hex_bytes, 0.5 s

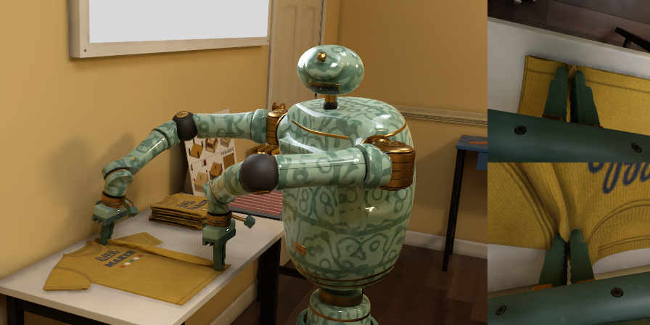R -382 669 1718, -19 98 8, -40 -1 -92, 6. L -37 670 1567, 4 100 -2, -41 -1 -91, 6. Base. Camera 685, 1 23 97, 100 -4 0

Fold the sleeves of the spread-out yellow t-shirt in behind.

80482A800800800800EF77FD81F8007F88107FFFFF800800800
